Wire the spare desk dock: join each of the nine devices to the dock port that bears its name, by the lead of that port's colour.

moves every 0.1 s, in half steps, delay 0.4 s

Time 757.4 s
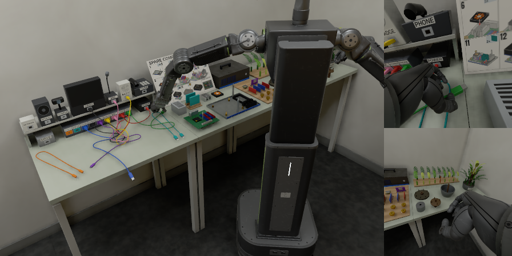C532 R696664671451587509519500598008t515525591i515555592m505536562r492534556l482533550e724652574 L445725660523589540587500450014t514479591i514441591m505464562r492466556l482467550e487628601

hold
hold
hold
hold
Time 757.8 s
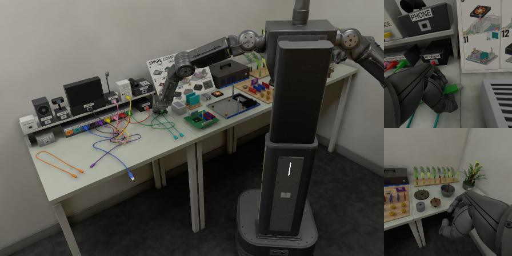C532 R696664671451587509519500598008t515525591i515555592m505536562r492534556l482533550e724652574 L446729661522588541588500453014t514479591i514441591m505464562r492466556l482467550e488632601

Le502506491
hold
Lt501495500i501505500
L502500497
L502502497i501505500
Lt500498500i500505500
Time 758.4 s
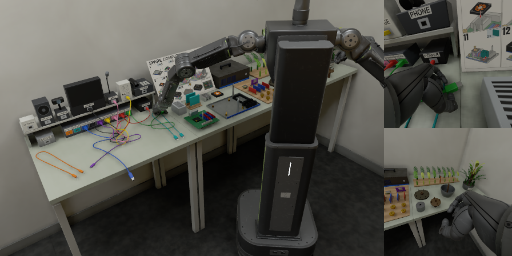C532 R696664671451587509519500598008t515525591i515555592m505536562r492534556l482533550e724652574 L446730660522589541588500453014t514479591i514441591m505464562r492466556l482467550e488633600

L501492498i500505500
L501476498t500499500i500505500
L500454497500498500500t500501500i500501500
L499432494500492500500t501491496i502509495m500500499r500500499l500500499
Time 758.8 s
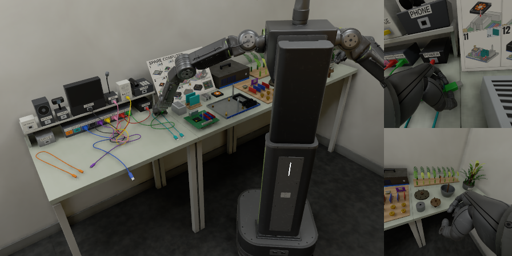C532 R696664671451587509519500598008t515525591i515555592m505536562r492534556l482533550e724652574 L446730660522589541588500453007t515475591i515446591m505464562r492466556l482467550e489633599

L502420491497482498500t502481489i504518488m500500497r500500497l500500498
L501420483492466497500t503475483i505522482l501500498
L496424476488450496500t503476484m500500497l501500498
L491422470484440495500t503475483i505523482m500500497r500500498l501499498
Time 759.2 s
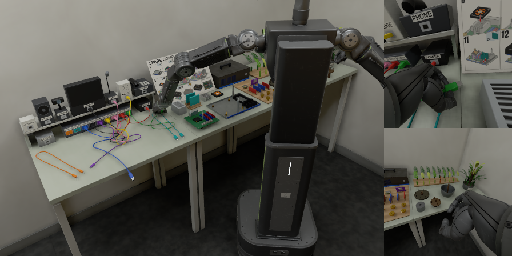C532 R695664671451587509519500598008t515525591i515555592m505536562r492534556l482533550e724652574 L445723660521588542589500454005t515474591i515450591m505464562r492466556l482467550e486625600

L485426470485436496500r500500498
L476434482492434501500m500500497r500500498l500500498
L468450493498432506500
L459460504501432511500i505524481m500500497r500500498l500500498e556484620
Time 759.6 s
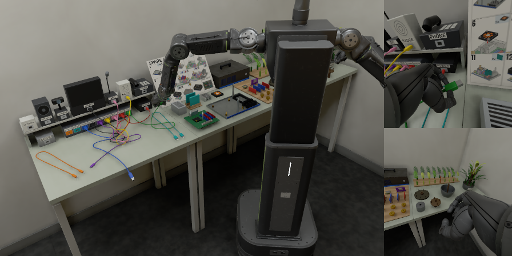C532 R696664671451587509519500598008t515525591i515555592m505536562r492534556l482533550e724652574 L445711657514590541597497474004t514473591i516450591m505464559r492466553l483467547e485603611

L456470511502436514500e584512652
L457480520500440516500e600542657
L459490529500450513500t505476483m500499499r500499498l500499499e604572637
Re499502502 L460504538501462508500e592594603
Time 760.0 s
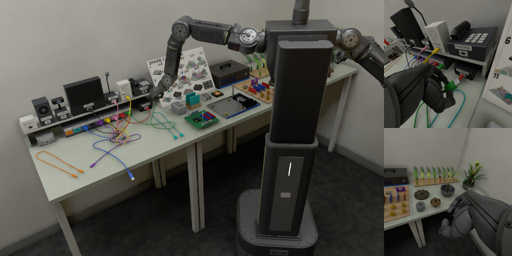C532 R696664671451587509519500598008t515525591i515555592m505536562r492534556l482533550e724652574 L440700654497592539599497515003t514472591i516450592m505464555r492466551l482467545e491592628

L464514543501474506500e581608571
L471518543e564608545
L482518536502492501500e547590524
L490510523i505524480r499499499l500499499e527560511
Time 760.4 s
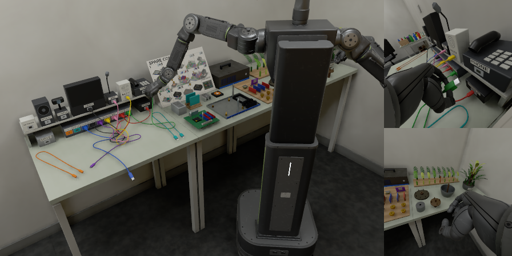C532 R696665671451587509519500598008t515525591i515555592m505536562r492534556l482533550e724652574 L431697658476591535588505547003t514472591i516450592m505463553r492466549l482466544e508602652

L495504509e515530504
Le509512502
hold
hold
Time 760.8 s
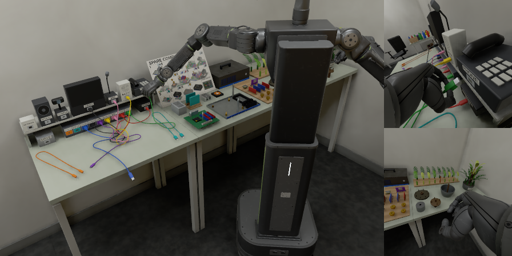C532 R696664671451587509519500598008t515525591i515555592m505536562r492534556l482533550e724652574 L426701665473590533583505555003t514472591i516450592m505463553r492465548l482466543e517618658

hold
L498496499495498496500
L499496502491498493500e518532504
L499496504484496488500
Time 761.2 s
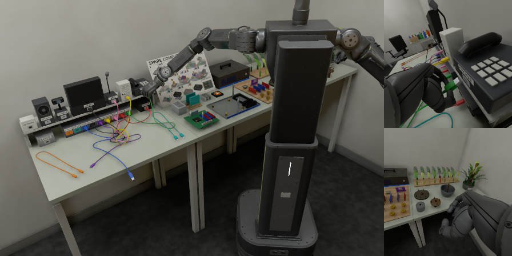C532 R696664671451587509519500598008t515525591i515555592m505536562r492534556l482533550e724652574 L426701666472590532583506556003t514472591i516450592m505463553r491465547l482465543e517619658

L502498507480494484500
L501498506476492482500
L501498506476492482500
L498498503480494484500
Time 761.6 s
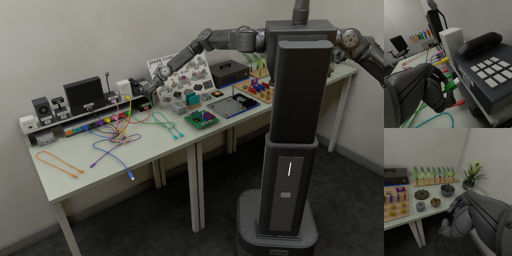C532 R696664671451587509519500598008t515525591i515555592m505536562r492534556l482533550e724652574 L425701666474592529582505556003t514472591i516450592m505463553r491465547l482465543e520624659

L499498502486496489500
L500498500492498494500
hold
L501498498498500499500
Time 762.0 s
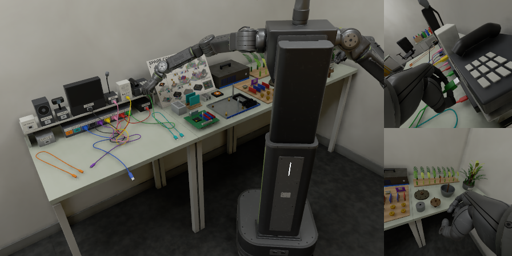C532 R696664671451587509519500598008t515525591i515555592m505536562r492534556l482533550e724652574 L426701667485598513580504560003t514472591i516450592m505463553r491465547l482465543e518629655

hold
hold
hold
L498498499
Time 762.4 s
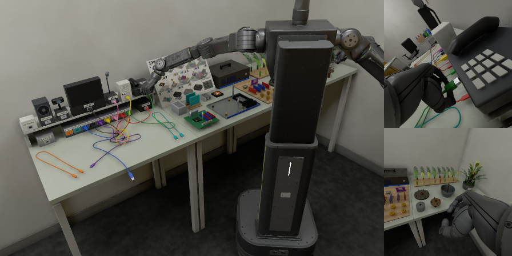C532 R696664671451587509519500598008t515525591i515555592m505536562r492534556l482533550e724652574 L426701667488599509580504560003t514472591i516450592m505463553r491465547l482465543e516630654

L497500500
L496500502
L498498503
L498498503
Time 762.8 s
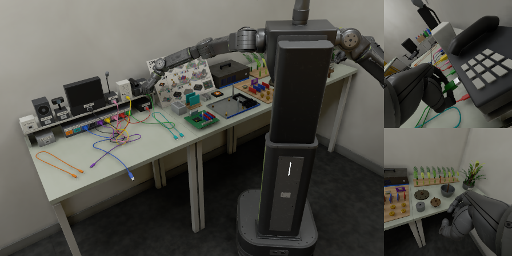C532 R696664671451587509519500598008t515525591i515555592m505536562r492534556l482533550e724652574 L426701667488599509580504560003t514472591i516450592m505463553r491465547l482465543e516630654

L499496504
L498496506503500500500
L497496508506500502500
L495496509508502506500
